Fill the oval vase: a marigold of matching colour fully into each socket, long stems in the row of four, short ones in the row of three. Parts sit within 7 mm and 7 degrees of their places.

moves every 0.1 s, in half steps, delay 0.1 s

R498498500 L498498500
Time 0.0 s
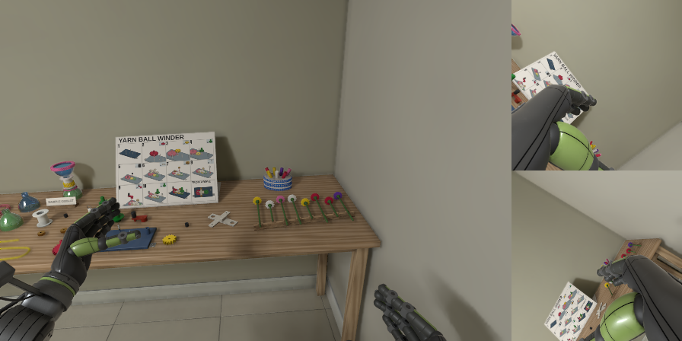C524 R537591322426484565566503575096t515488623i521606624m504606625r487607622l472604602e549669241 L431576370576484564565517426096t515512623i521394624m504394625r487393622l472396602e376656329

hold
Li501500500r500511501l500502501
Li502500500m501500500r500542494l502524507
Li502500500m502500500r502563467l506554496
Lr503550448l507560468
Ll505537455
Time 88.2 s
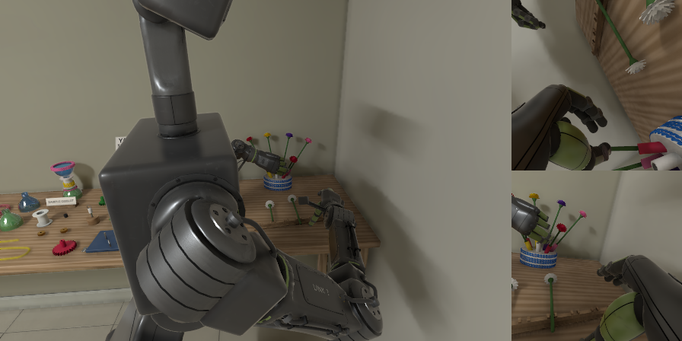C524 R546630459477577560540451577096t515488623i521606624m504606625r487607622l472604602e534605335 L524625533565543563436486575020t515471624i524436626m507436626r490460566l479461560e436611462

L478502470463486499500
L479504468463486499500
L481502469465486500500
L481504469465486500500e492506484
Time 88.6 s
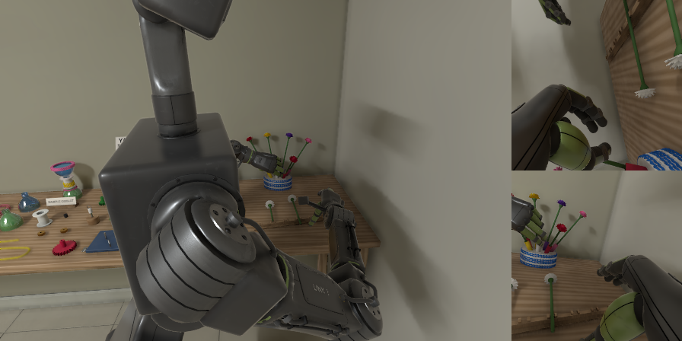C524 R546630459477577560540451577096t515488623i521606624m504606625r487607622l472604602e534605335 L519627525559561554428509568020t515471624i524436626m507436626r490460566l479461560e432612458

L481504467465488500500e494506482
L483504467465488500500
L483504467465486500500
L483506467463486501500
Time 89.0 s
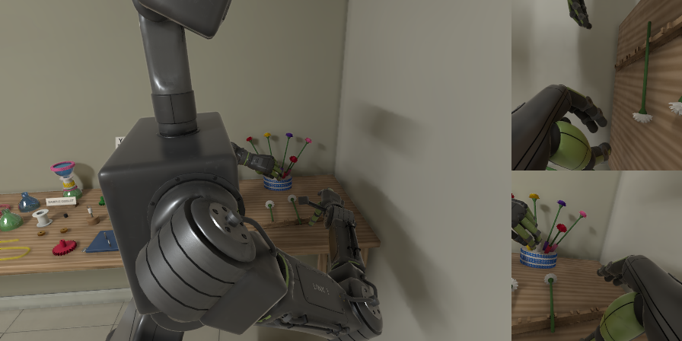C524 R546630459477577560540451577096t515488623i521606624m504606625r487607622l472604602e534605335 L516629519555572543422524558020t515471624i524436626m507436626r490460566l479461560e430613455

L483506469463488499500
L485506470465488500500
L485508470465486500500
L486508472465486500500
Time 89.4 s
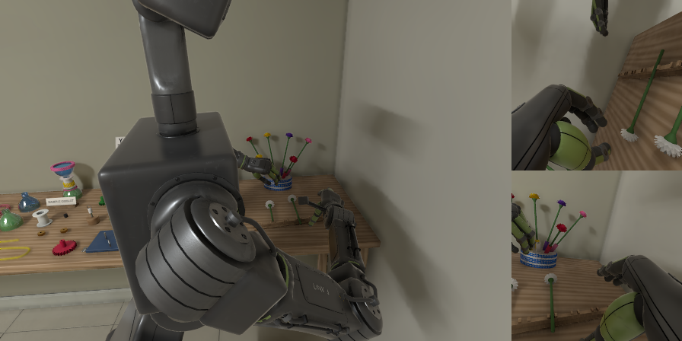C524 R546630459477577560540451577096t515488623i521606624m504606625r487607622l472604602e534605335 L512631511551582525417539539020t515471624i524436626m507436626r490460566l479461560e427614450

L486508474465486500500
L487508476465488500500
L489510477463488499500
L491512479465486500500e501508488
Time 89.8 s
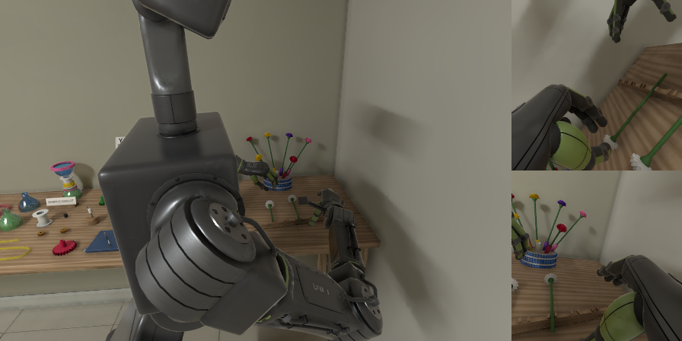C524 R546630459477577560540451577096t515488623i521606624m504606625r487607622l472604602e534605335 L510634506550586510414547522020t515471624i524436626m507436626r490460566l479461560e425614448

L492512484467488500500e503508488
L493512488471490501500
L496508493479492501500
L498504493486494499500
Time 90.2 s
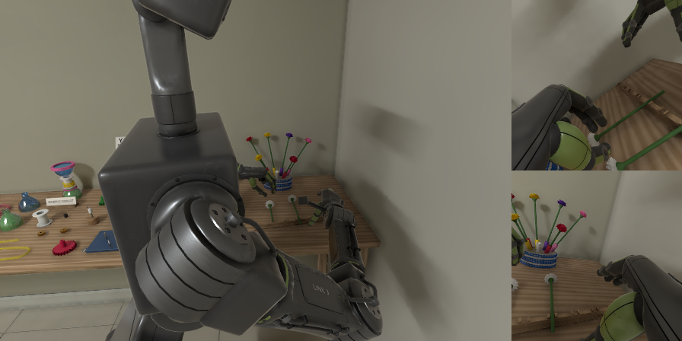C524 R546630459477577560540451577096t515488623i521606624m504606625r487607622l472604602e534605335 L508637502550586493414550502020t515471624i524436626m507436626r490460566l479461560e425615445

hold
L499498498
hold
hold
L499510498500500502500t500498500i499503499m500502499
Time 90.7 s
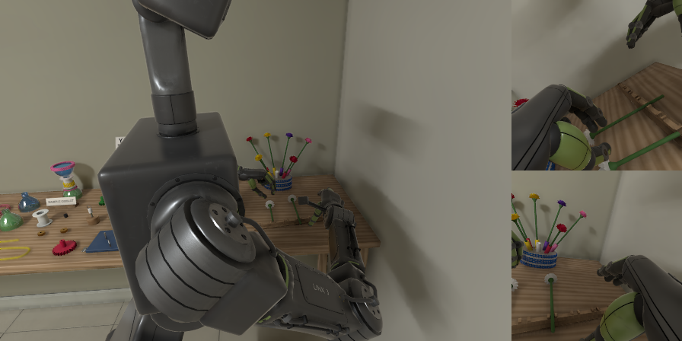C524 R546630459477577560540451577096t515488623i521606624m504606625r487607622l472604602e534605335 L508638501551585489414551496020t515471624i524436626m507436626r490460566l479461560e425616444

L499524496r500500498l500500499
L498540493t500499500r501500500l500501500
L498550491t500499500i500501500m500501500r500500499l500500499
L502550492m500501500r500500499l500500499
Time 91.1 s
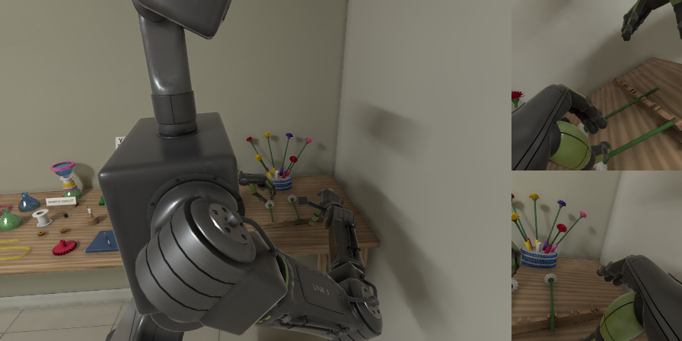C524 R546630459477577560540451577096t515488623i521606624m504606625r487607622l472604602e534605335 L507644500550586488413550496016t515469624i523439625m507437625r490460565l479461559e426616443

L506540493r500500498l500499498
L506526493t500498500r500500501l500500501
L505514495m500501500r500499500l501500500
L503506497t500496500i500504500m500504500r500500502l501500502
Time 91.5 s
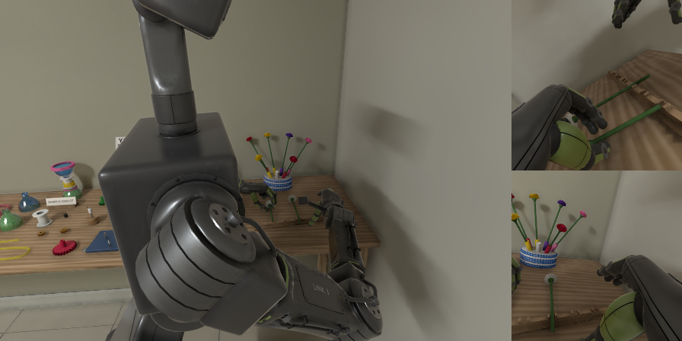C524 R546630459477577560540451577096t515488623i521606624m504606625r487607622l472604602e534605335 L509653499550586488414550496014t515467624i523439625m506438625r490460565l478461559e429618442

L500502498t500496500m500504500
Lt500496500i500504500m500505500
Lt500496500i500504500m500505500
Lt500496500i500504500m500505500
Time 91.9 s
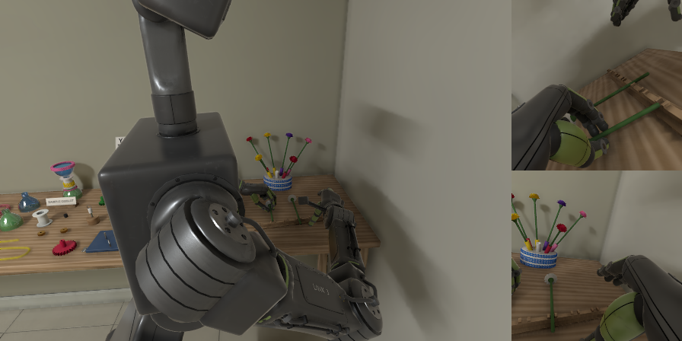C524 R546630459477577560540451577096t515488623i521606624m504606625r487607622l472604602e534605335 L509653499550586488413550496005t515464624i523443625m507443625r490460566l479461560e429619442

Lt500501500m499500500
L500496498t500497499i500500499m500501499r500500499l500500499
L500488500504500501500r500500498l500500498
L500478500508500500500t501495499i500501500m500503499e499502498
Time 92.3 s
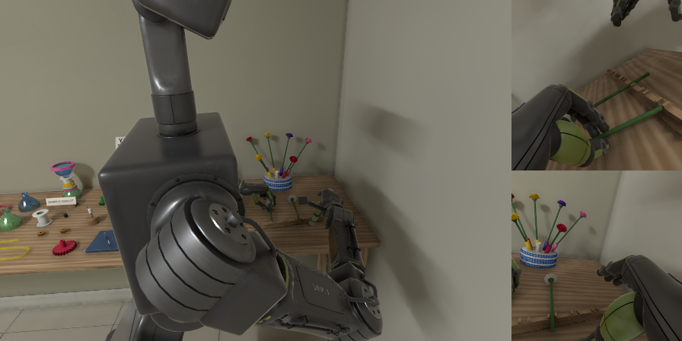C524 R546630459477577560540451577096t515488623i521606624m504606625r487607622l472604602e534605335 L509653499550586488413550496004t515464625i524445625m506444625r490460566l479461559e429619442

L499466504515500499500r500499498l500500498e497500495
L501458506523500499500
L501450513531500501500t500496499
L503450515535502500500
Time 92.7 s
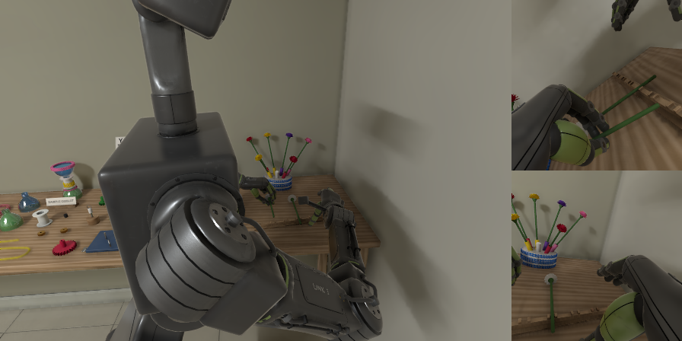C524 R546630459477577560540451577096t515488623i521606624m504606625r487607622l472604602e534605335 L509646501550587500413550503003t515463625i524444626m506445625r490459563l479460557e428618441

L505448522537502499500
L506448526537502499500
L506450528539502499500
L505452532539502499500
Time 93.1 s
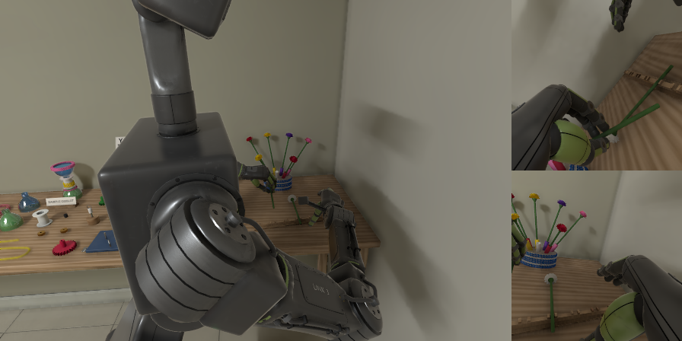C524 R546630459477577560540451577096t515488623i521606624m504606625r487607622l472604602e534605335 L511634509550583527413546519003t515463625i524444626m506445625r490459563l479461557e426617442

L506452534539502499500
L508452535539502499500
L508456535537500501500
L507458539537500501500
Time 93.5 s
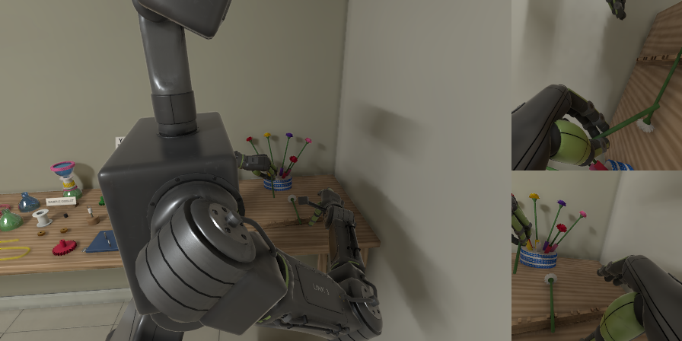C524 R546630459477577560540451577096t515488623i521606624m504606625r487607622l472604602e534605335 L512624517549572548413538532003t515463625i524444626m506445625r490459563l479461557e426616446

L507460539539502499500
L508462537539502499500
L508466535539502499500e520504513
L508470537539502499500i499502499m500501500r500500499
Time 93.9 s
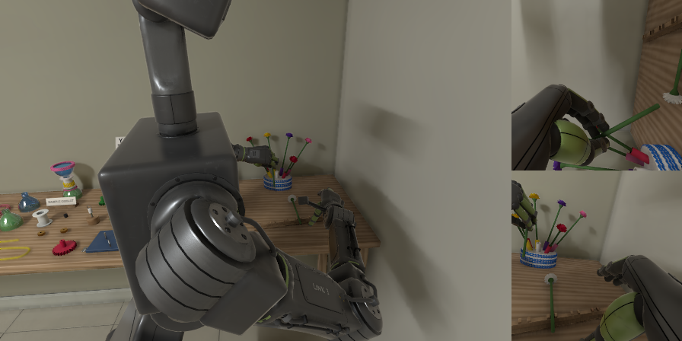C524 R546630459477577560540451577096t515488623i521606624m504606625r487607622l472604602e534605335 L513616526550558564413528542003t515463625i524444626m506445625r490459563l479461557e428615448

L508476535537502499500
L509478533537500499500
L509482531539500499500
L509488531539502501500
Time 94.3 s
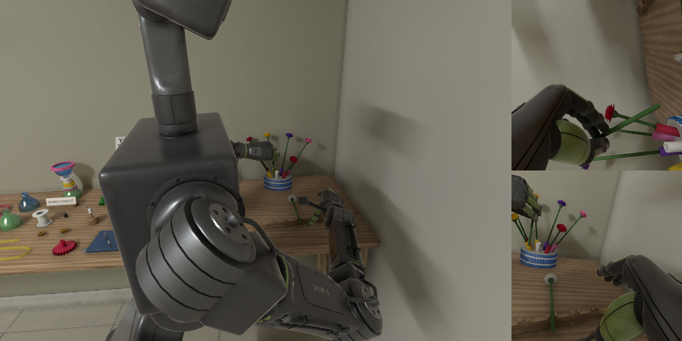C524 R546630459477577560540451577096t515488623i521606624m504606625r487607622l472604602e534605335 L516611535550535579414513549003t515463625i523444626m506444626r490459563l479461557e433616451

L510494529539502501500
L510498527537502501500
L508504527533502500500
L509506523527502498500
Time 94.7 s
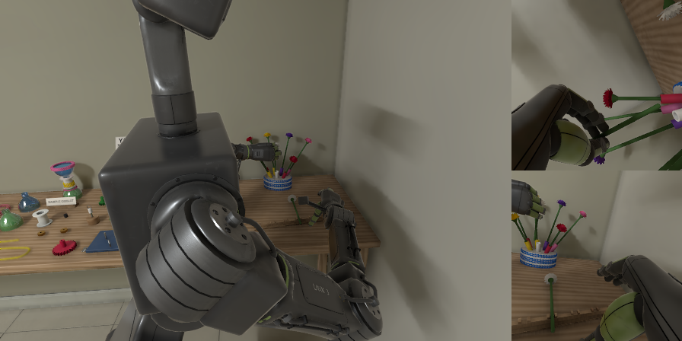C524 R546630459477577560540451577096t515488623i521606624m504606625r487607622l472604602e534605335 L518610542551513585415499552003t515463625i523444625m506444626r490459563l479461557e438618451

L508506516519500498500
L506504510512500501500
L501502504
hold
